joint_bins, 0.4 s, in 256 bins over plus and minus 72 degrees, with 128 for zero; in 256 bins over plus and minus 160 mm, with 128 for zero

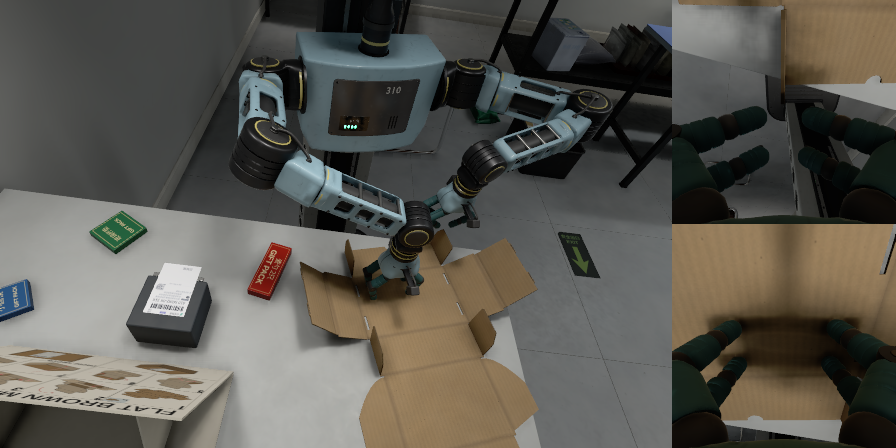R joints 100 11 -114 93 -81 67 -13, 426 7 15, 0 0 -100, 1 -100 0, 69, tips 19 -42 129, 19 43 129, -19 43 129, -19 -43 129. L joints 95 62 -101 137 -84 83 -14, 296 164 74, -13 -7 -99, 2 -100 6, 23, tips 19 20 109, 19 -20 109, -19 -20 109, -19 19 109. Torso joints 605. Base. Camera 854 -293 770, -62 21 -75, 20 97 11

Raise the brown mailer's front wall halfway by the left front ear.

128 128 128 128 128 128 128 149 128 127 129 128 128 128 128 127 127 128 128 128 126 127 127 128 125 126 128 32 128 124 128 128 132 128 128 132 128 128 124 128 128 128 128 128
